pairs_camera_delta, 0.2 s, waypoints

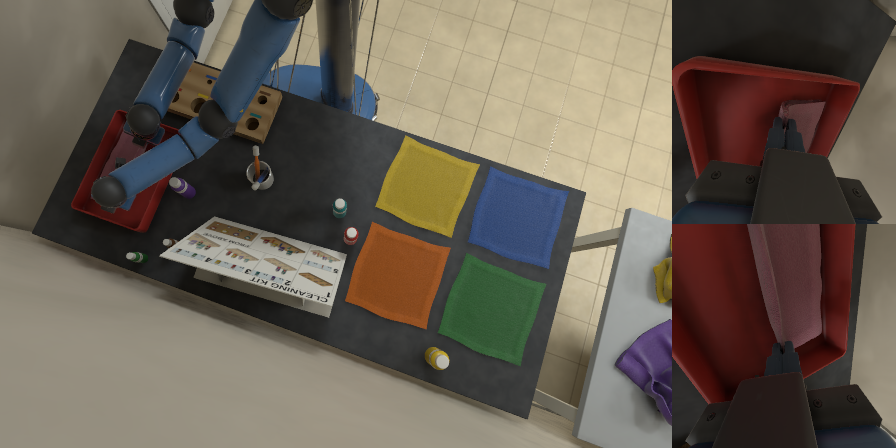R -578 -261 1199, -42 1 91, -85 -37 -39, 4. L -645 -76 1167, -41 1 91, -85 -37 -38, 6. Base. Camera 1188, 0 -18 -98

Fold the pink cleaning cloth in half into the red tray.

R: position x=+17 y=+8 z=+12 rotation rx=-0.4 ry=+0.8 rz=-0.2 grip=-3 | L: position x=+17 y=+8 z=+12 rotation rx=-0.3 ry=+0.4 rz=-0.1 grip=+1 | base forward=+0 left=+0 turn_left=+0.0
